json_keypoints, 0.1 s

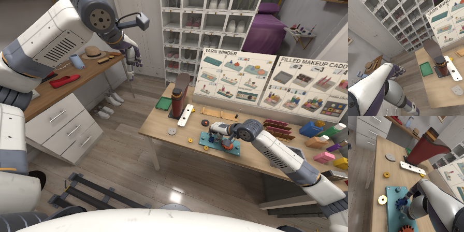R 487 -186 43, 2 4 -100, 77 64 4, 3, tips 15 33 124, 16 56 126, 7 45 64, -10 42 56, -22 41 51. L 565 191 385, 0 0 -100, -100 0 0, 96, tips 15 12 123, 21 -106 124, 4 -106 125, -13 -107 122, -28 -104 102. Base. Camera 128 6 610, 67 5 -74, 7 -100 0
{"right": {"points": [484.8, -190.4, 163.1, 478.4, -193.0, 42.7, 496.2, -178.2, 43.7], "thumb": [15.3, 32.5, 124.0], "index": [16.1, 56.3, 125.5], "middle": [6.6, 45.1, 63.6], "ring": [-9.7, 42.2, 56.3], "little": [-21.7, 41.1, 51.1]}, "left": {"points": [564.7, 191.3, 505.5, 506.7, 191.2, 385.5, 622.7, 191.3, 385.5], "thumb": [15.1, 12.0, 123.1], "index": [21.1, -105.7, 124.2], "middle": [4.0, -106.2, 125.3], "ring": [-12.5, -106.9, 121.5], "little": [-28.1, -104.4, 102.2]}, "base": [0.0, 0.0, 0.000]}

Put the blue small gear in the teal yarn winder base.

{"right": {"points": [484.9, -190.5, 162.3, 476.9, -194.3, 41.9, 497.7, -177.1, 43.0], "thumb": [15.3, 29.2, 123.8], "index": [16.0, 59.6, 125.4], "middle": [6.6, 45.0, 63.5], "ring": [-9.7, 41.2, 56.3], "little": [-21.7, 40.1, 51.2]}, "left": {"points": [565.1, 191.3, 505.4, 507.0, 191.2, 385.4, 623.0, 191.3, 385.3]}, "base": [0.0, -0.2, 0.000]}
